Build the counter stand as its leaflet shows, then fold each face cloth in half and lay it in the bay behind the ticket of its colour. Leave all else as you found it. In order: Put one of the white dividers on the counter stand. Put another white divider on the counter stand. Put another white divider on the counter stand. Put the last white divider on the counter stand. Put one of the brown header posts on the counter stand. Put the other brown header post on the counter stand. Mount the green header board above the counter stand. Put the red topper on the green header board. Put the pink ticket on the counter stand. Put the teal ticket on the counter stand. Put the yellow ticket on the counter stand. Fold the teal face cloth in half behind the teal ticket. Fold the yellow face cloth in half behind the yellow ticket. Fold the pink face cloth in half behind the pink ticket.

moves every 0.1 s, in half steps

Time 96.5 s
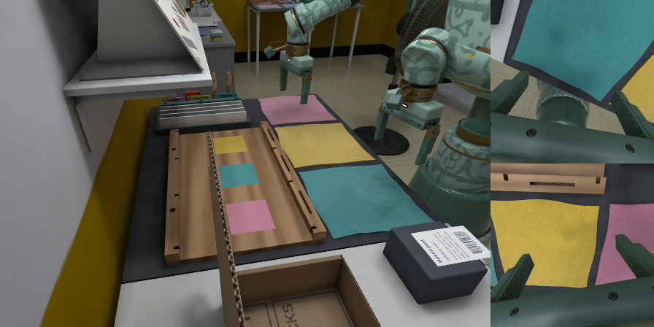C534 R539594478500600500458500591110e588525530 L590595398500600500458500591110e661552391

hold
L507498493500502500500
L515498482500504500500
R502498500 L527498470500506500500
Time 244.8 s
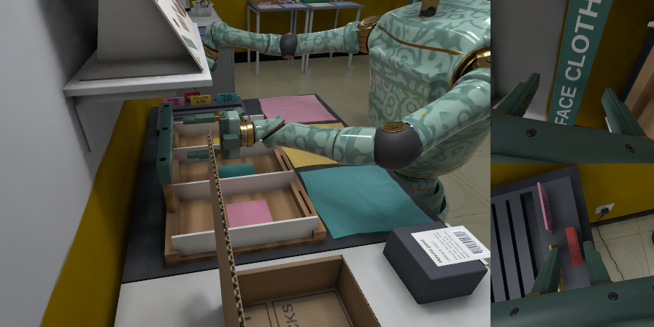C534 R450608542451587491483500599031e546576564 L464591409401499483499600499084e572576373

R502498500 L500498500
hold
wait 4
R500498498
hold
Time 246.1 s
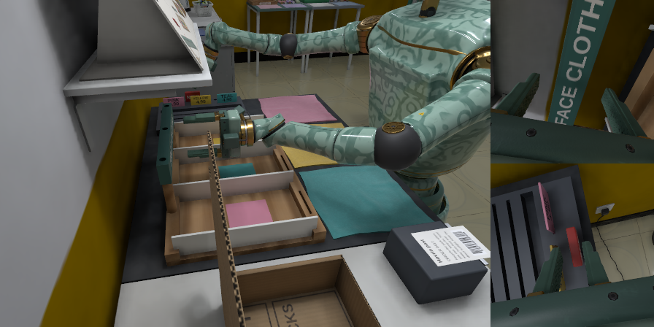C534 R450608542451587491483500599028e546576564 L465591409401499483499600503084e572576373

L516484513523500506500e497482495
L523476520533500507500e499480496
L531474523541500508500e499476494
L539472524547500509500e499472492
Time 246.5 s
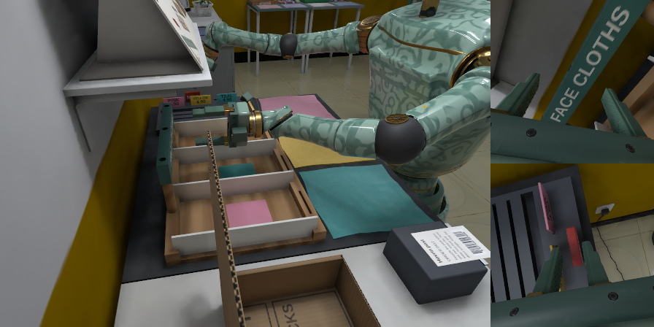C534 R450608542451587491483500599028e546576564 L471586414401498483493595530084e572572372

L544472527553500510500e499470492
L551472526557500511500e501466492
L557474523559500509500e502464490
L562476520561500509500e502464490
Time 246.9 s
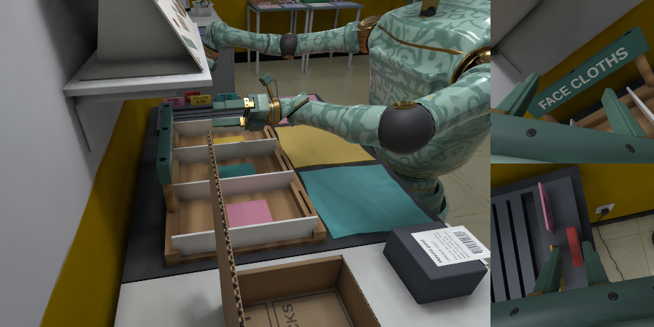C534 R450608542451587491483500599028e546576564 L483580419402498483487572568084e572564369

L566480518561500509500e503464490
L567480514557500509500e505464493
L567482510553500508500e505464493
L566486506549498508500e505466493
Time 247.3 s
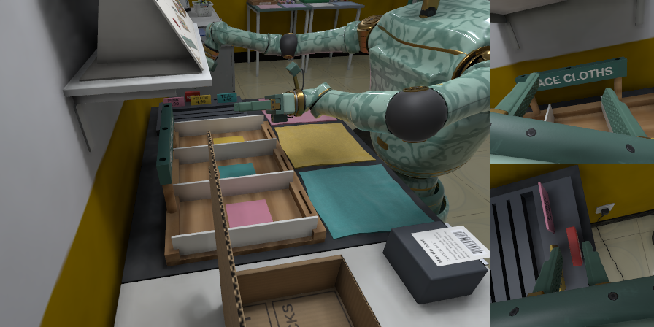C534 R450608542451587491483500599028e546576564 L497577422402499483484536592084e574557367

L560488503543498507500e505470495
L555486500539500508500e505472497
L549490499533500507500e505476495
L539492498526500504500e505482497
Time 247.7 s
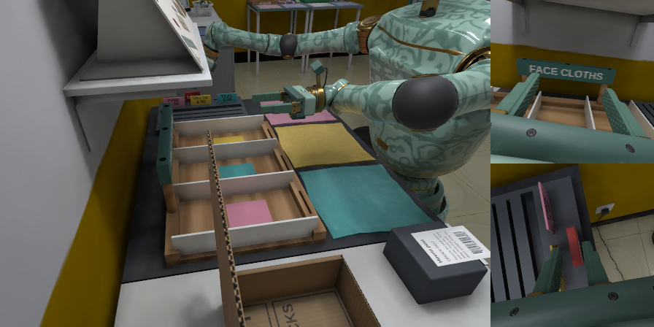C534 R450608542451587491483500599028e546576564 L509574422401500483483508598084e575550365

L531492499520500503500e505486497
L518494499512500502500e502492500
L508498499e499496504
hold
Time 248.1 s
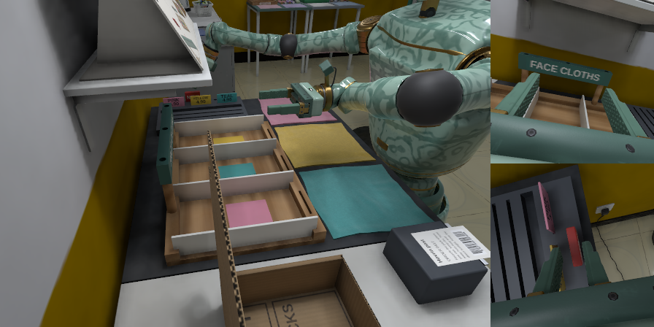C534 R450608542451587491483500599028e546576564 L512574422401500483483501599084e576548365

L502498500
hold
hold
R500504500
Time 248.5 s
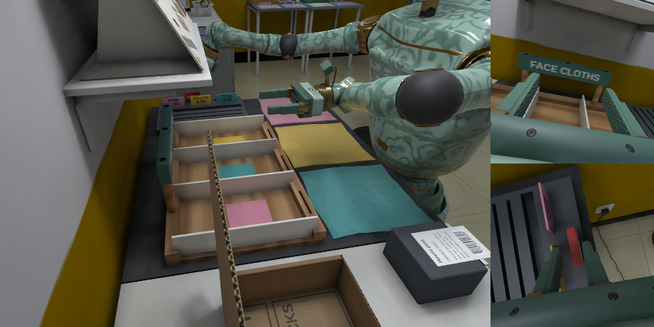C534 R450608542451587491483500599028e546576564 L512574422401500483483501599084e576548365

R498512500
R496522499
R492528499500502502500
R492530497
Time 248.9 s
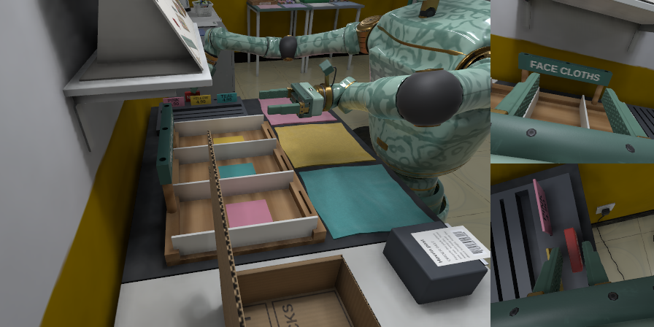C534 R449613542451587492484500599028e545578563 L512574422401500483483501599084e576548365

R494530497
R494522499
R496514499502500500500
R500508500
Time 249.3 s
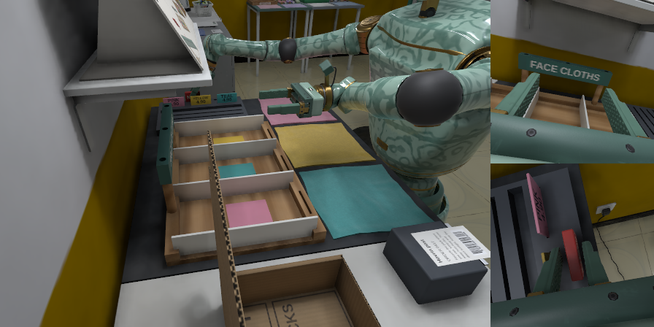C534 R447618541451587492484500599028e545579561 L512574422401500483483501599084e576548365

hold
hold
R500498500500500500472
hold
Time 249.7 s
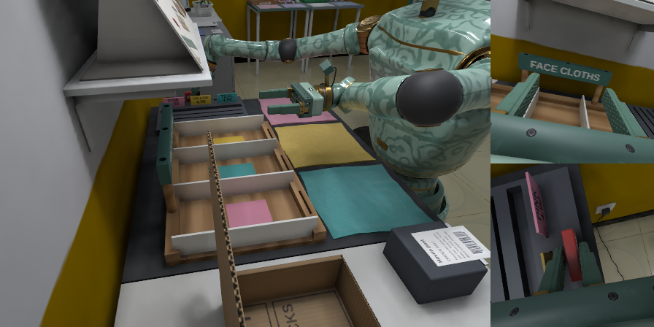C534 R447618541451587492484499599013e545580561 L512574422401500483483501599084e576548365

hold
hold
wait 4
R502494500
R502490500
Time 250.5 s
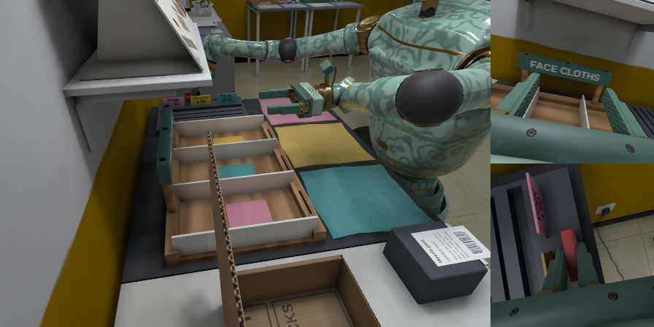C534 R447618541451587492484499599013e545579561 L512574422401500483483501599084e576548365

R502488498
R502486498
R500482500
R500478500
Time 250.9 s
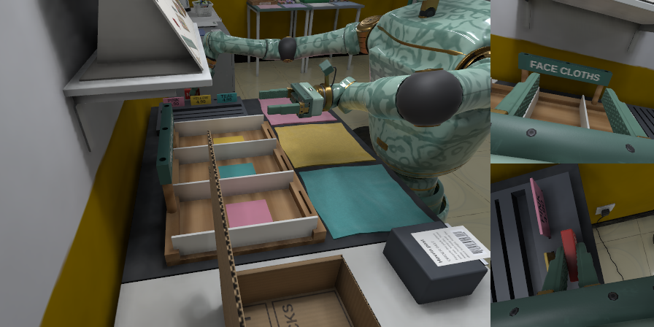C534 R447615541451587492484499599013e545578561 L512574422401500483483501599084e576548365

R502474500
R502472500
R502468500
R502464500
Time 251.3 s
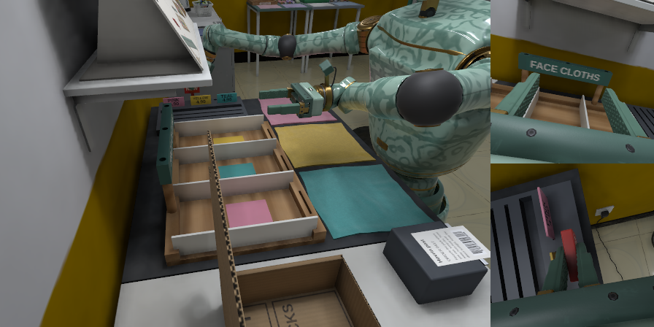C534 R447608541450587492484500599013e544576561 L512574422401500483483501599084e576548365

R506470499500496500500
R512476498500490500500
R521472497500484500500
R529466494498478500500
